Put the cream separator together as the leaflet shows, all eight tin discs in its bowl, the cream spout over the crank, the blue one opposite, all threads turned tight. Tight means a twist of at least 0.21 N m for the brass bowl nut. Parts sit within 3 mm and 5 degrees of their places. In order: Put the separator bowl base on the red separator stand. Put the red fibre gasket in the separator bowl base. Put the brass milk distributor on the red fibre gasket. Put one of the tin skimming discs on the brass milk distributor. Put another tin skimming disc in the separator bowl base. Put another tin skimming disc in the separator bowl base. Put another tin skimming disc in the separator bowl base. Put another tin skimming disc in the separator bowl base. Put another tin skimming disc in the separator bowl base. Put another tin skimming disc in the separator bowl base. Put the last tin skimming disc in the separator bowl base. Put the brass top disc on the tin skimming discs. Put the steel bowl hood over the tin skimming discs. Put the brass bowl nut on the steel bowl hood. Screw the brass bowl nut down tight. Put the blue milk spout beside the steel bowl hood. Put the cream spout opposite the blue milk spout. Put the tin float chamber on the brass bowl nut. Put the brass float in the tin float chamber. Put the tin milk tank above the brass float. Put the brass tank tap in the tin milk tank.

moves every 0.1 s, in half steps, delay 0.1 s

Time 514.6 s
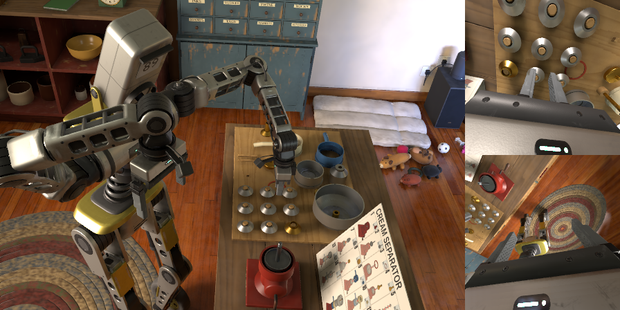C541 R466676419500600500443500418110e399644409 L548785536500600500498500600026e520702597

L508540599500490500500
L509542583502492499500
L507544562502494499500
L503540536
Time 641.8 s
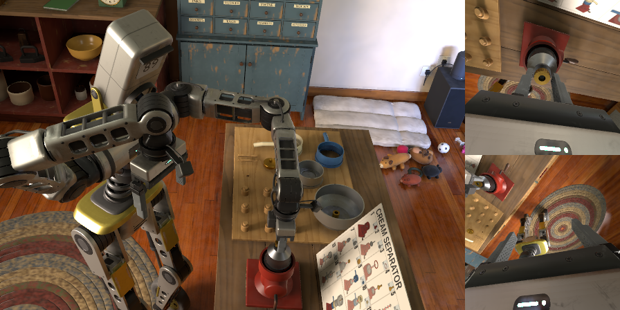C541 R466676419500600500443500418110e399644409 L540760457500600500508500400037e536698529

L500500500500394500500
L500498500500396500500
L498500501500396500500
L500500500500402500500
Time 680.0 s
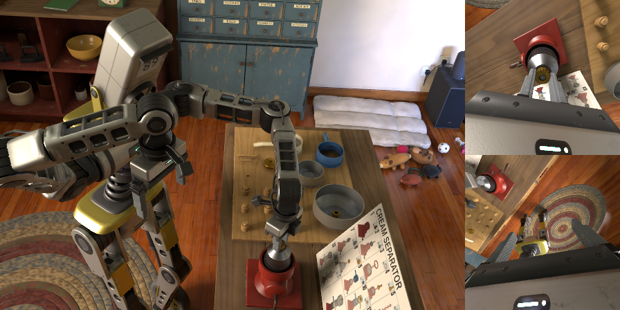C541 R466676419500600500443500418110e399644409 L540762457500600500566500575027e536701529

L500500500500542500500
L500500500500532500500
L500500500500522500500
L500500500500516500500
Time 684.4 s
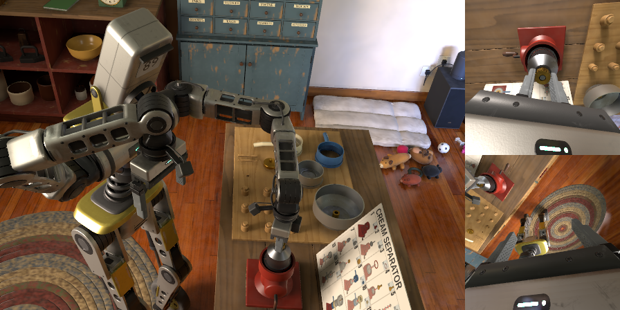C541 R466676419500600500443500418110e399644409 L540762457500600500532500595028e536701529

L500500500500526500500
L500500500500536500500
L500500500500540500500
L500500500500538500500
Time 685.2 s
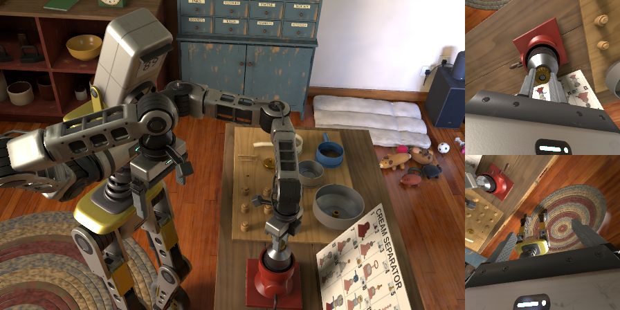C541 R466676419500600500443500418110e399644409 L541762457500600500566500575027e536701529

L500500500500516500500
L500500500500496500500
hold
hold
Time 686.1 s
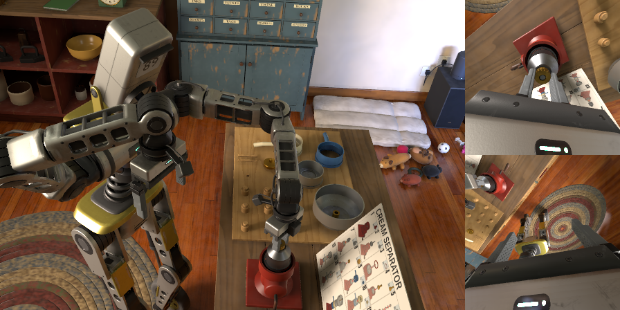C541 R466676419500600500443500418110e399644409 L540762457500600500568500573043e536701529

hold
L500496500
L500484500
L501468504500496500500
L506456513501490502500
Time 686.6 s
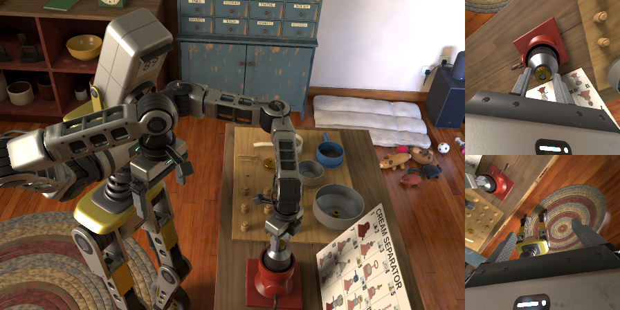C541 R467676419500600500443500418110e399644409 L540760457500600500568500573044e536701529

L513456528501480502500
L523470553503462503500
L531490576502444506500
L537506589504432507500
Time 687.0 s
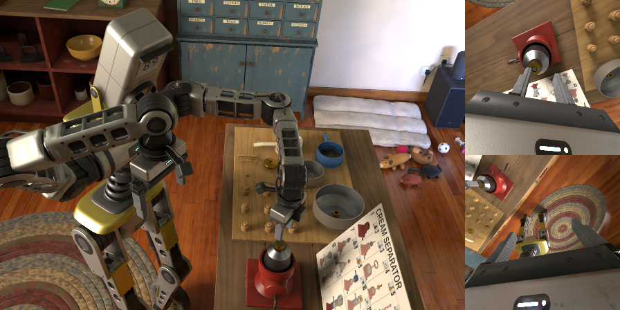C541 R466676419500600500443500418110e399644409 L543752463499600501556500583044e537697535

L538514591505428509540
L535520587502428509540
L536522585499428508540
L534522583499428508526
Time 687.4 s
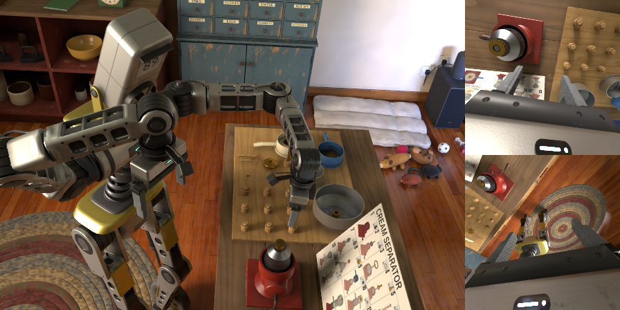C541 R466676419500600500443500418110e399644409 L551754482493600500507500600084e538699552

L535520580499428508500
L535522577499428508500
L535522577496428508500e480500570
L535522575495428507500e475504567
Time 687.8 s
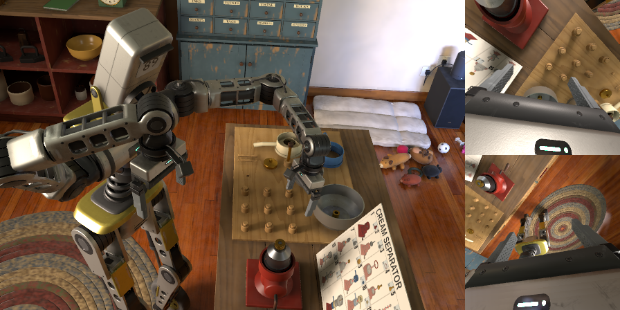C541 R466676419500600500443500418110e399644409 L558759500488599494455500589110e535702569

L535520575495428507500e472504567
L535520575494428505500
L537520573493428504500
L537520573493428504500
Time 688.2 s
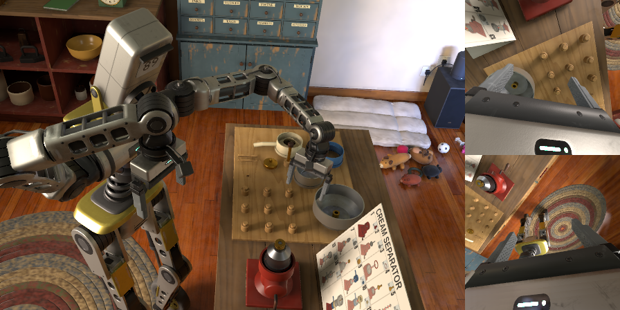C541 R466676419500600500443500418110e399644409 L566764516489598483416500554110e529702583

L538520575493428504500
L539520574493428501500
L538520575492428499500
L538518575493428498500
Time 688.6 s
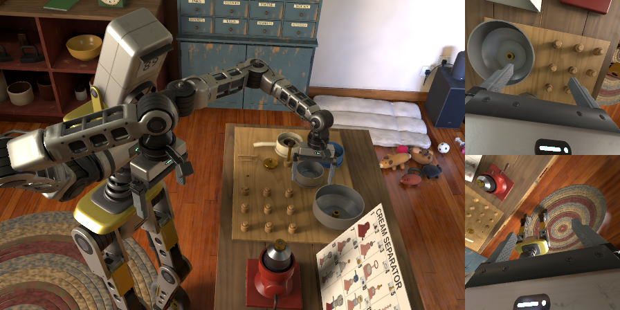C541 R466676419500600500443500418110e399644409 L574768532499597474400500502110e522703594

L539520576493428498500
L540520578492428496500
L540520581493428495500
L541518582495428494500
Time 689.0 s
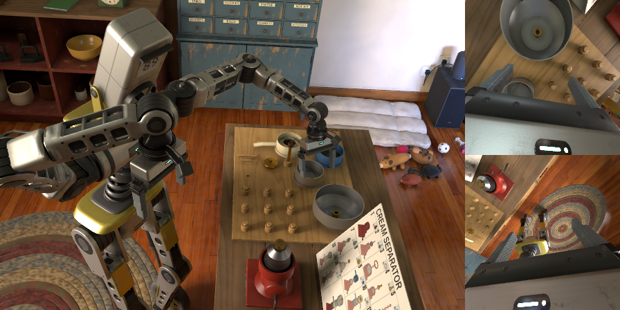C541 R466676419500600500443500418110e399644409 L582772548515595472413500451110e515703602

L541518582495428494500
L541518585495428494500
L541518588496428493500
L541520591498426491500
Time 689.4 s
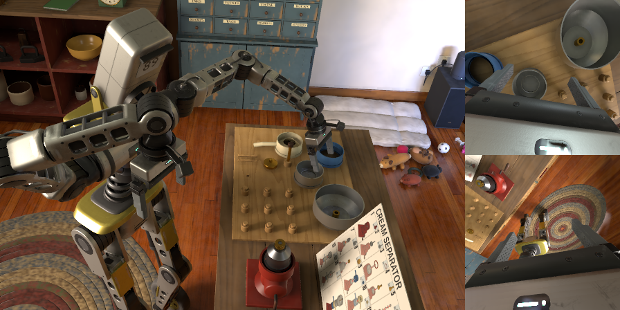C541 R466676419500600500443500418110e399644409 L591776566532593481450500413110e511702605

L542520592498426491500
L540520594498428491500
L540522596501428492500
L540524596502430490500
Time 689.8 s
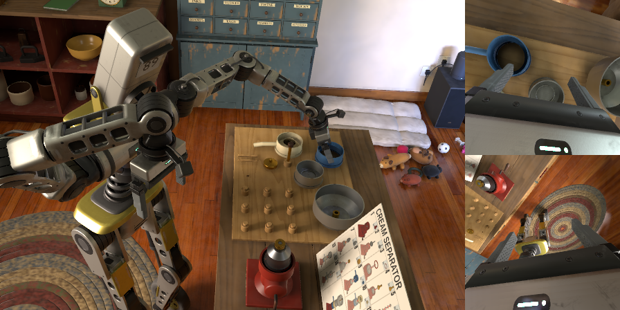C541 R466676419500600500443500418110e399644409 L600780586543590500502500400110e512703604

L535528587504438492500e535514467
L527532568503452495500
L520530543502468496500
L506532521
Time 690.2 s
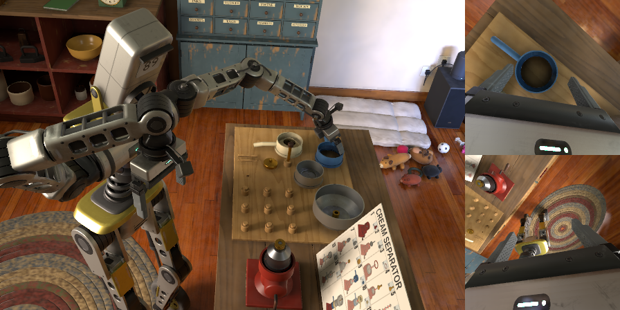C541 R466676419500600500443500418110e399644409 L607786604543588521545500411110e519707598

L502526506500496500500
L500514500
hold
L500500500
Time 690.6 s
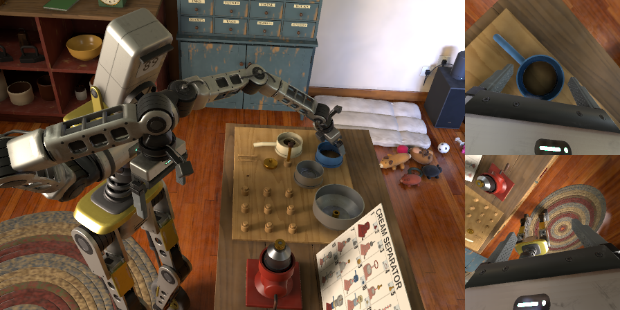C541 R466676419500600500443500418110e399644409 L608791607542588524551500414110e522710594

hold
hold
L502510499
L500522497
L499532498
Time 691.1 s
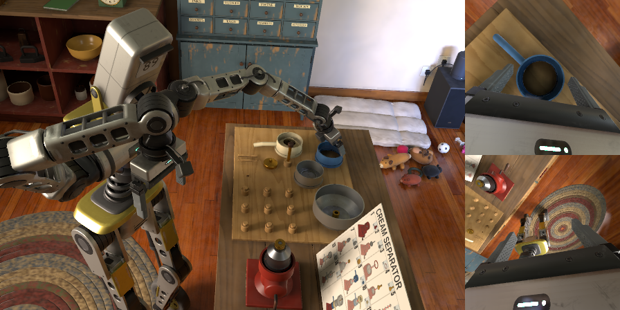C541 R466676419500600500443500418110e399644409 L609792607542587524551500414110e522710593

L500536500
L500530500
L500518500
L500508500
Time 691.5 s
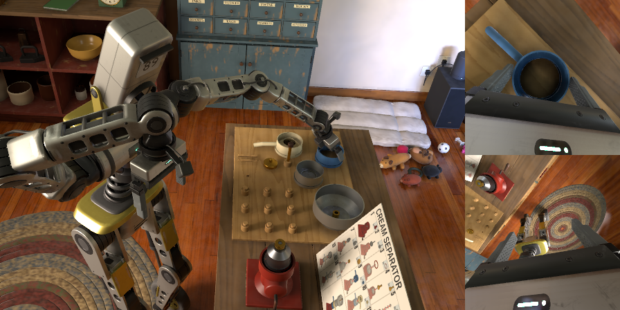C541 R467676419500600500443500418110e399644409 L608799606542588524551500414110e524714590

L500502500
hold
L500500500500502500490
hold
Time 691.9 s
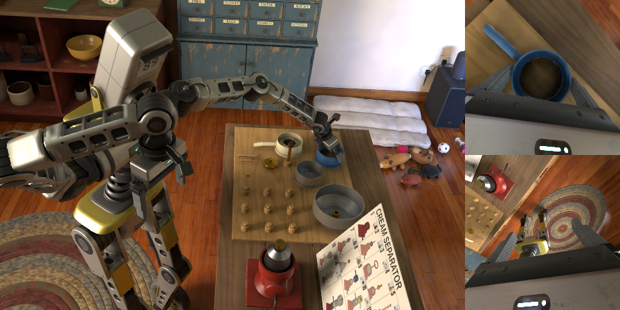C541 R466676419500600500443500418110e399644409 L609800606542588524551500414110e524715590

L500500500
hold
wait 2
L500488500
L499474498
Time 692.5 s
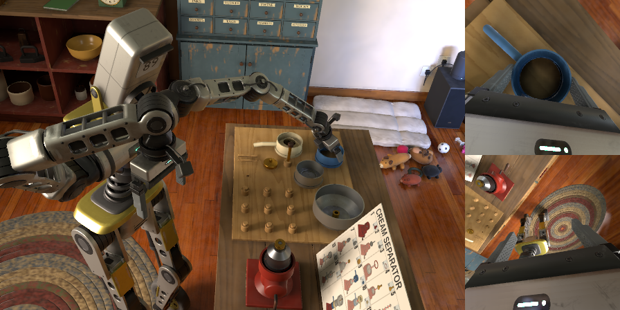C541 R466676419500600500443500418110e399644409 L608800606542588524550500413105e524715590

L495452491
L489434478
L480424457
L472426437
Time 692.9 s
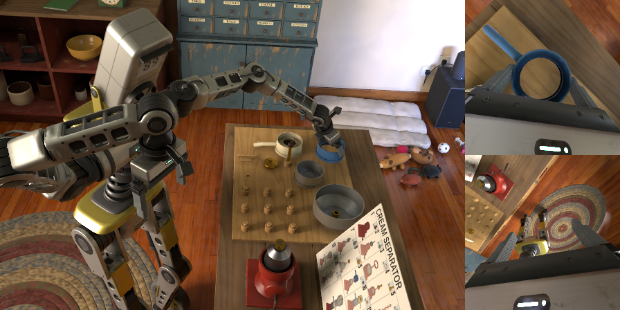C541 R467676419500600500443500418110e399644409 L607789603542587524550500414105e521709595

L468432423
L464442415
L459450409
L460454406
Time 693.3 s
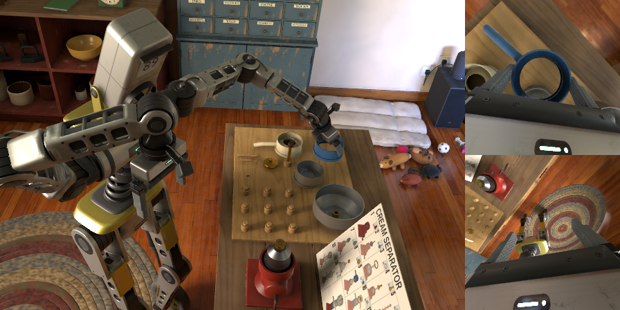C541 R467676419500600500443500418110e399644409 L600775587542587524550500414105e515704602

L458458405
L457462403
L457466403501502502500
L457468403
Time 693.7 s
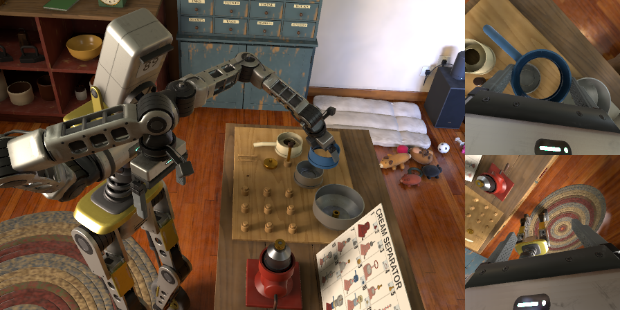C541 R467676419500600500443500418110e399644409 L591766567542587524550500414105e515703602

L456468402e530494470
L456468402e533492465
L457470403e537494457
L457472403500502500500e538496451
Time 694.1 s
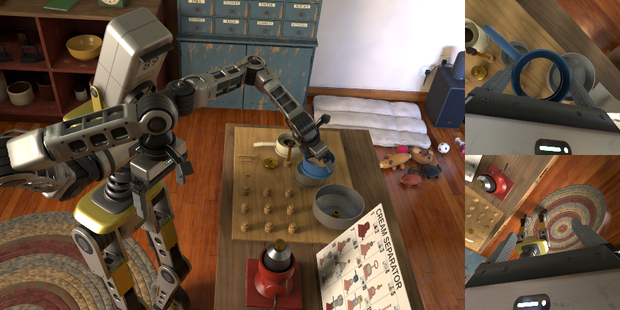C541 R466676419500600500443500418110e399643409 L581759546542587524550500413105e521702596

L457472403
L456474402
L456474402
L457474400
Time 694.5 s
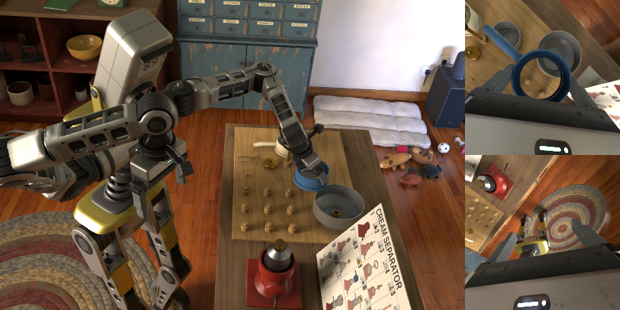C541 R466676419500600500443500418110e399644409 L572753525543587524549500413105e529701583

L456476402
L456476402500502500500e527490413
L456478402e521482408
L455480400e514464403
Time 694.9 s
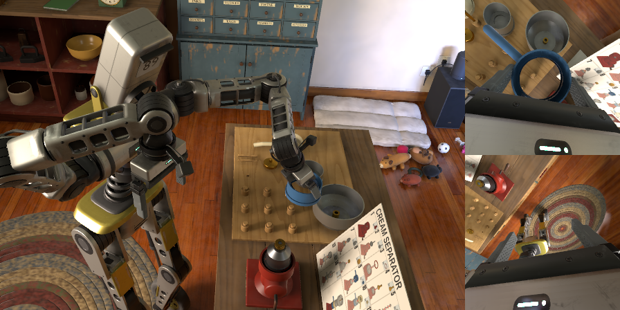C541 R467676419500600500443500418110e399643409 L563748504543587524548500413105e536700565

L456482402e506456400
L457480400e496450397
L456484402e488456396
L455488400498502501500e480464400
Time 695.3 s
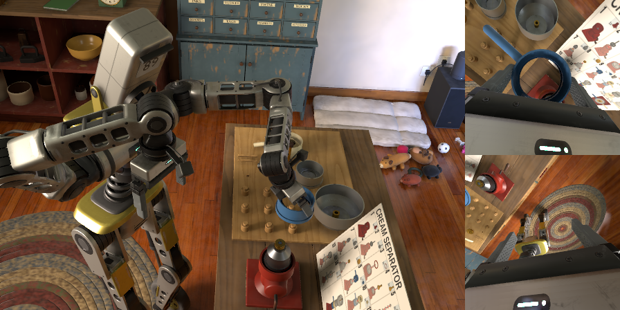C541 R467676419500600500443500418110e399643409 L553744483543587524548500413105e538691544

L456496402e474476402
L458506408e470490406
L467522428e475510425
L479538452
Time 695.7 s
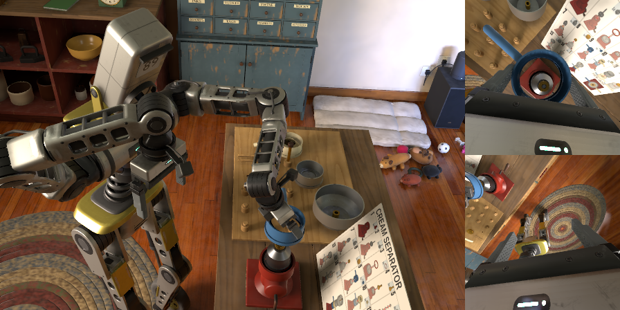C541 R466676419500600500443500418110e399644409 L544744462542588523548500412105e532686522

L492562478
L498578494
L498580501
L500570500
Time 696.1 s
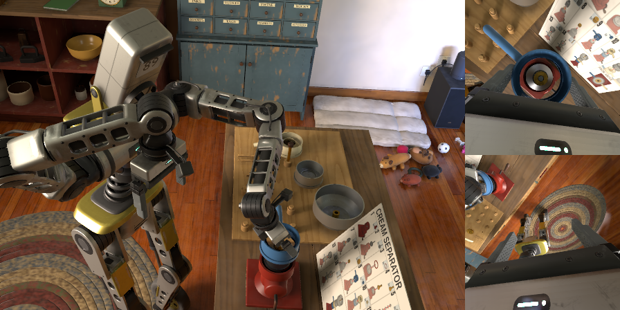C541 R467676419500600500443500418110e399644409 L542758458542588523548500412105e530693515

L500552500
L500534500
L500516500
hold
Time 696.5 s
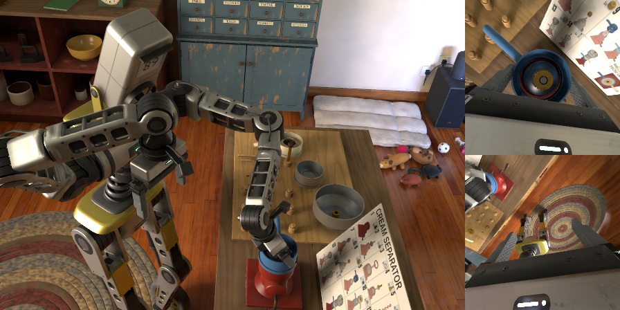C541 R467676419500600500443500418110e399644409 L542768458542588523548500412105e530699514

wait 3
L501500502
L501502502502500499500
L501504502
L500506500
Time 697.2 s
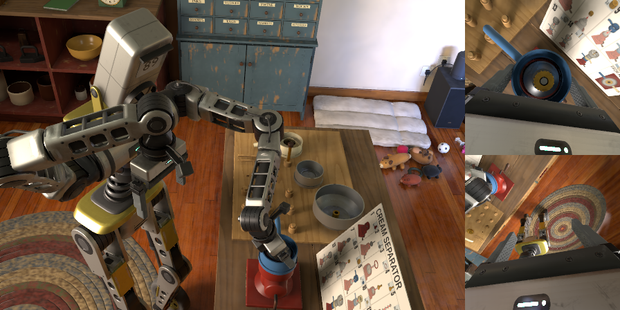C541 R467676419500600500443500418110e399644409 L542769458543587523548500412105e530700514

L500512500
L500516500
L500510500
hold
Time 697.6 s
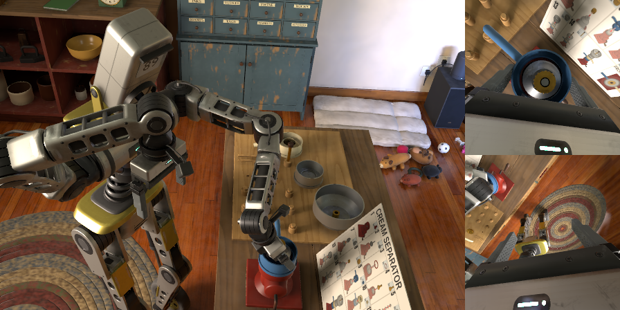C541 R467676419500600500443500418110e399644409 L542772458543587523548500412105e530701513

hold
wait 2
L500500500500500500510
hold
hold
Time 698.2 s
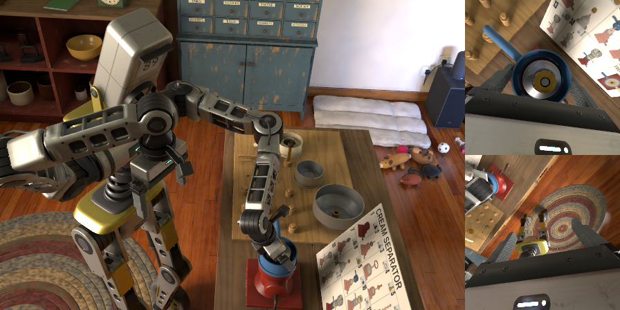C541 R466676419500600500443500418110e399644409 L542772458543587523548500412110e530701513

hold
L498494501
L498484501
L500466500
L503446503
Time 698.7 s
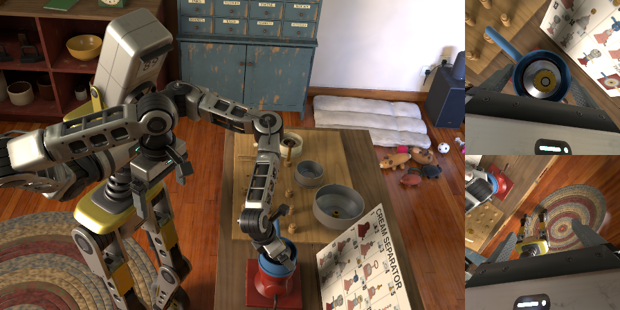C541 R466676419500600500443500418110e399644409 L542770458543587523548500412110e530701513

L504438520498504501500
L508440548498508504500
L514452574498512504500
L516466593498516504500
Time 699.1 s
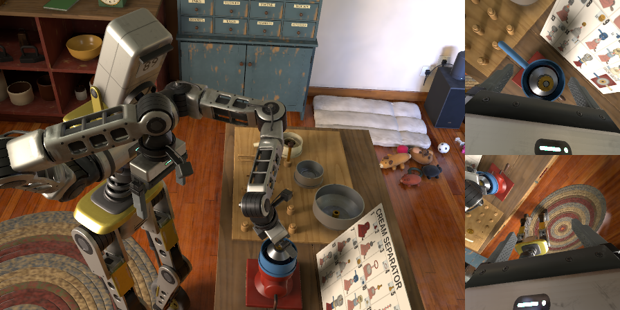C541 R466676419500600500443500418110e399644409 L543758463543588521545500411110e533694521

L515478601499518506500
L518484604499520506500e512484625
L518490604498520507500e500490627
L518494607499520508500e488496631
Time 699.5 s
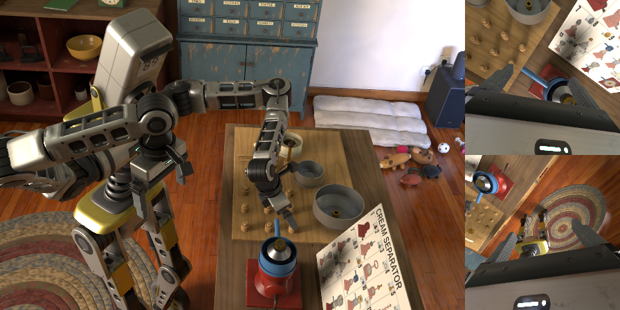C541 R466676419500600500443500418110e399643409 L547753484542590514533500405110e537689545

L518498607499520508500
L516498605499522508500
L518500607501522507500
L518502607501522507500
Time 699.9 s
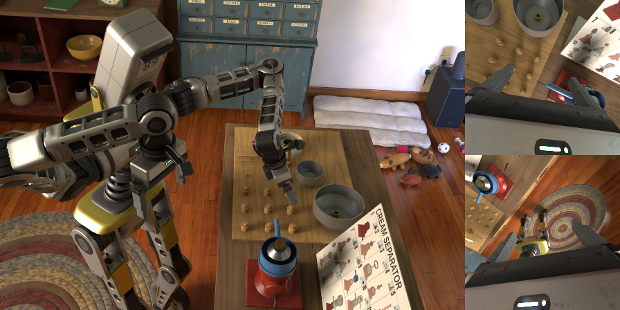C541 R467676419500600500443500418110e399644409 L550752506538592506517500401110e533690574

L516504608501522507500
L516504608501522507500
L518504607501522507500
L518506607501522507500
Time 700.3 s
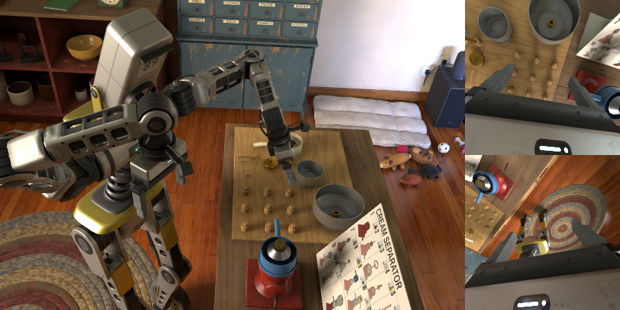C541 R466676419500600500443500418110e399644409 L554752529534594500501500400110e518698599

L518508607501524507500
L515510607501524507500
L515512607504524507500e428530538
L516512608504522507500e442528524
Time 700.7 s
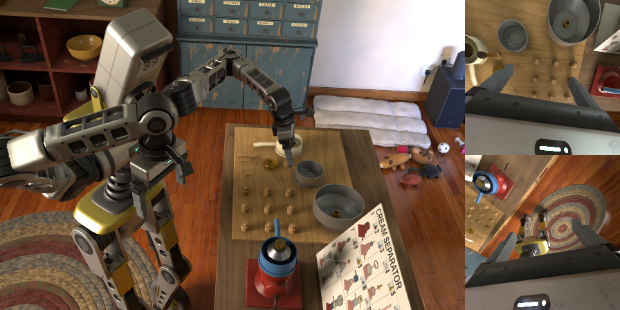C541 R466676419500600500443500418110e399644409 L557754552528596495484499401110e499705613

L518514607504522507500e448526519
L516518605502522506500
L515522607504522507500
L515524607505522506500
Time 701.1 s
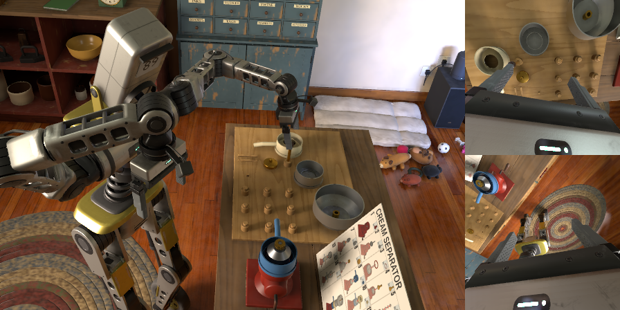C541 R466676419500600500443500418110e399643409 L561757575522597492468499405110e488710618

L515528604504522505500e485504504
L517534603504520505500e496504501
L516544598504518505500e506504498
L515554591504518505500
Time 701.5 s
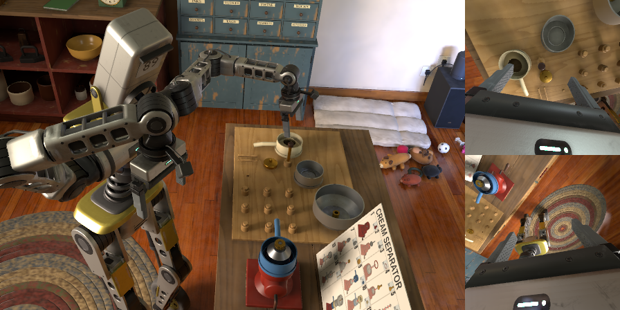C541 R466676419500600500443500418110e399644409 L564763598516598491454500411110e485710619

L513568580503514503500
L509582565503510503500
L507584546504508502500e530506489
L505578525
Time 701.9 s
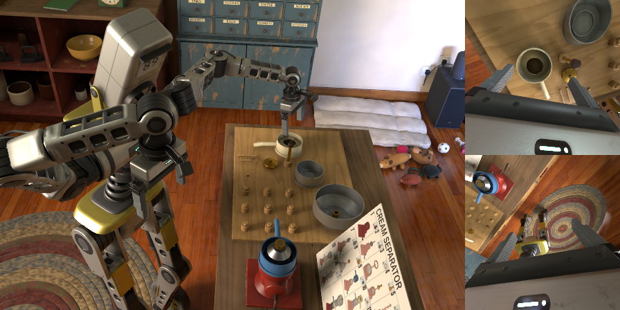C541 R466676419500600500443500418110e399644409 L567777615512599491445499417110e489710617

L502562509
L500544503
L500524500
hold
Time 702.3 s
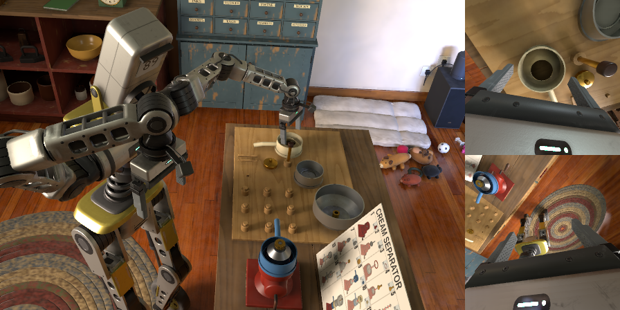C541 R466676419500600500443500418110e399643409 L567791618511599492443500418110e494710615

L500502500
hold
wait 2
L500510500e506490498
L500520500e516488495
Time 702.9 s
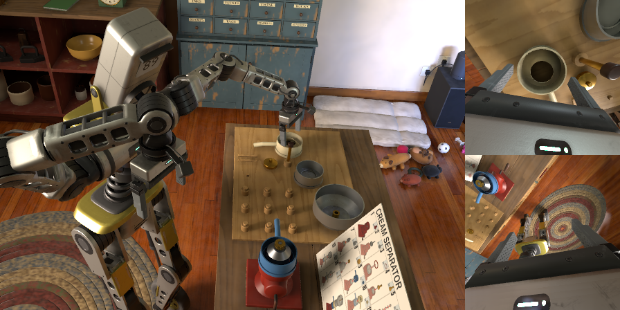C541 R466676419500600500443500418110e399643409 L567792618512599492443500418110e494710615

L500532500e525486490
L500536500e528486487
L498530501e524490488
L501518502e518492490
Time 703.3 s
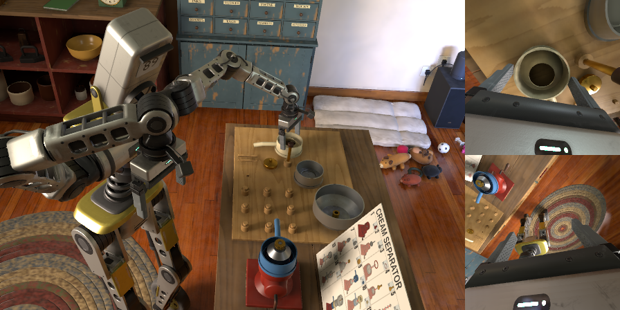C541 R466676419500600500443500418110e399644409 L567798618512599492443500418110e499707613

L501508502
hold
hold
L500500500500502500490
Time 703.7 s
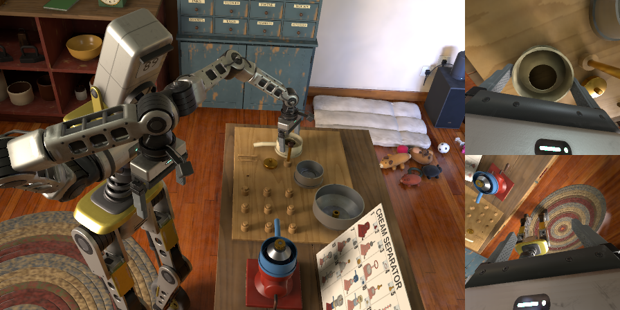C541 R466676419500600500443500418110e399644409 L567801619512599492443500418110e502707612

hold
L500500500
hold
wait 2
L499486498
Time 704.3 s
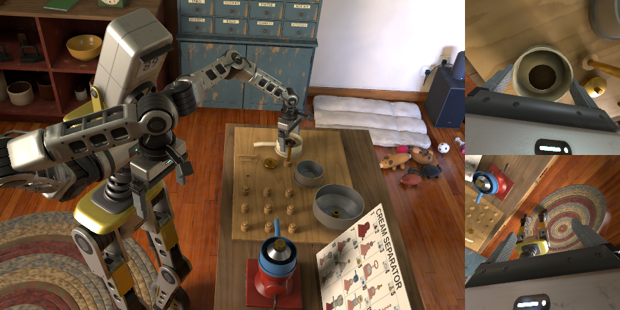C541 R466676419500600500443500418110e399644409 L567801619512599492443500418106e502707612

L500470497
L502446496498498501500
L505426493
L510408487500498500500
